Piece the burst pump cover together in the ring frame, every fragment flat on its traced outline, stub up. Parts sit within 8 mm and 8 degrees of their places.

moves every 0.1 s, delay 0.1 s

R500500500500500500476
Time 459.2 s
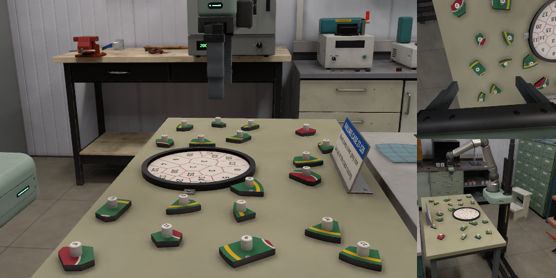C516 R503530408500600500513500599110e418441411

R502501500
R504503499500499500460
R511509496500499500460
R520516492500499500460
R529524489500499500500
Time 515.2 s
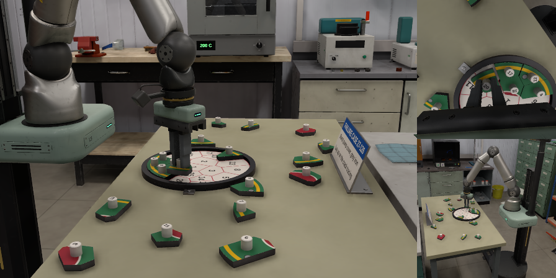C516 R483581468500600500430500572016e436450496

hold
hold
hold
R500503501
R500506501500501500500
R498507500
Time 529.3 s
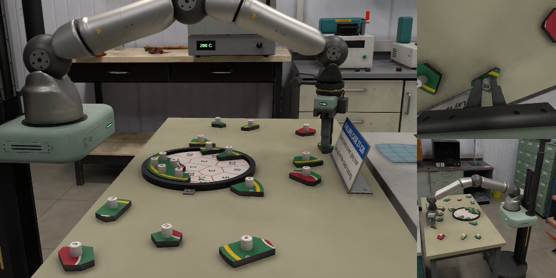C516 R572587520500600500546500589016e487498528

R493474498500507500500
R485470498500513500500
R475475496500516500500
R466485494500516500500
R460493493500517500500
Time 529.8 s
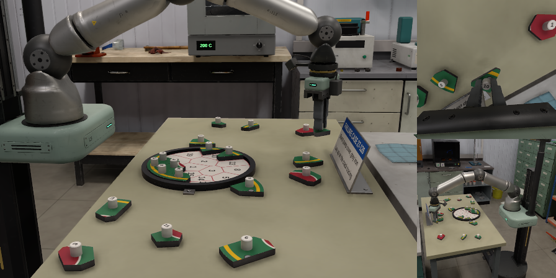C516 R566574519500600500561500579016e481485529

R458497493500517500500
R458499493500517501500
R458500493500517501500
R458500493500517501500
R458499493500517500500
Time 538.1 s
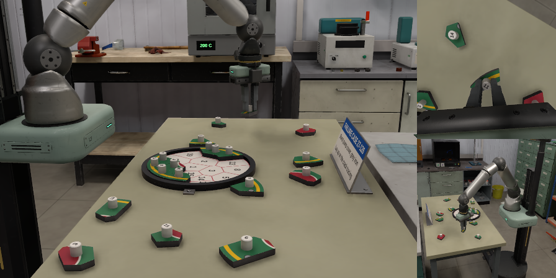C516 R527574569500600500590500544016e457460559

R491498469500481500500
R490500469500481501500
R490500469500481501500
R490499468500481500500
R490500468500481500500
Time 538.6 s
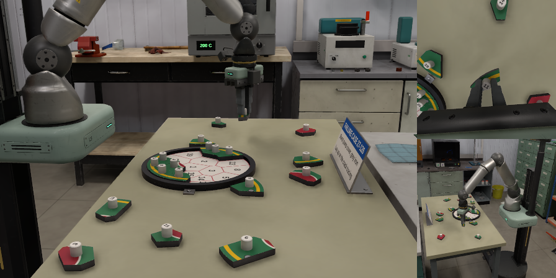C516 R522573551500600500568500573016e455455547

R491500468499481500500
R491500469499481500500
R490499469500481500500
R490499468500481500500
R490500468500481500500
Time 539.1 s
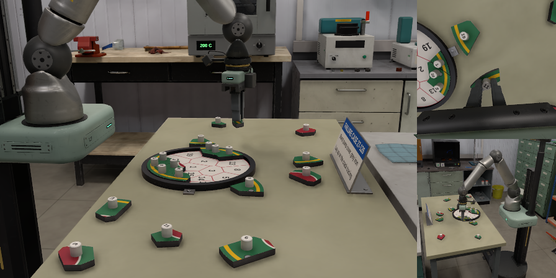C516 R516573534500600500536500593016e452451536

R490500469500481500500
R490499468500481500500
R491499468500481500500
R491500468500481500500
R491500469499481500500
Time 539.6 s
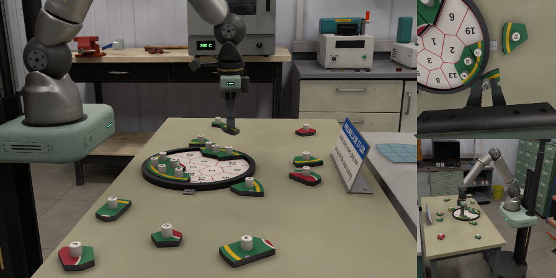C516 R511573516500600500500500600016e448449524

R490499468499481500500
R490499469500481500500
R490500468500481500500
R490500468500481500500
R490500469500481501500
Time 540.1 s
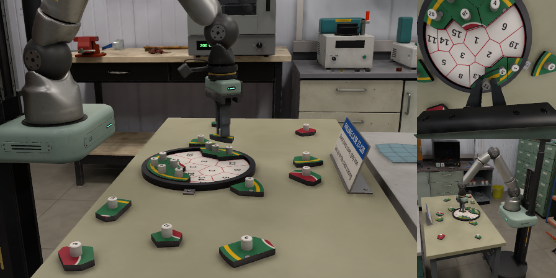C516 R506573498500600500464500593016e445449514

R491500469500481500500
R491500468499481500500
R490499468499481500500
R490499468500481500500
R490500469500481500500
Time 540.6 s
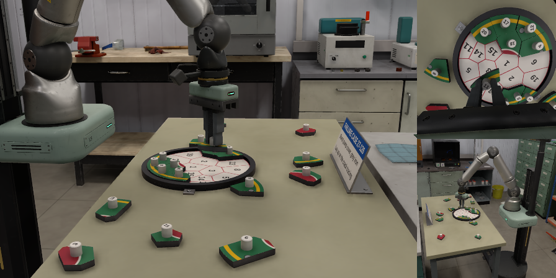C516 R500573480500600500432500574016e441449504

R491503470500481500500
R492506472500481500500
R493509477500482500500
R495511486500484500500
R498512493499490500500
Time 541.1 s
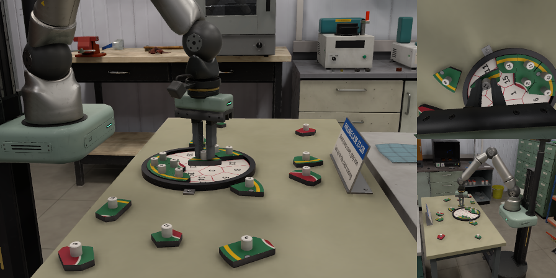C516 R496576465500600500411500545016e439452493

R500512498
R500510500500499500500
R500506500
R500503500
hold
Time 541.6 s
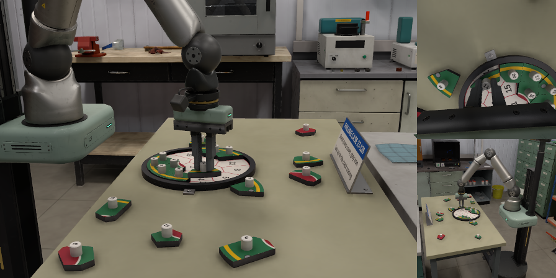C516 R495581464500600500408500539016e440455490

hold
hold
R499503500
R499506500
R498507499
R497507498
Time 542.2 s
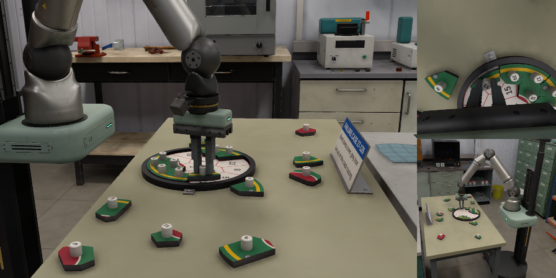C516 R495583464500600500408500539016e441456489

R498505498
R500502499
hold
R500501500500501500510
R500501500500501500508
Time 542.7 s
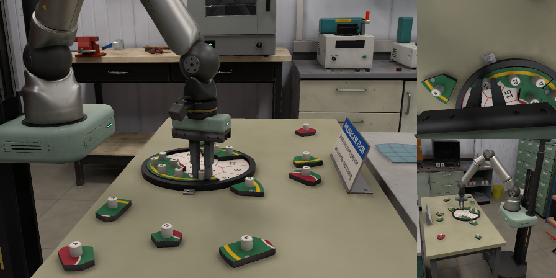C516 R494585464500600500408500539020e442457488

hold
hold
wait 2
R500492500
R500484501500499500508
R499477504500496500500
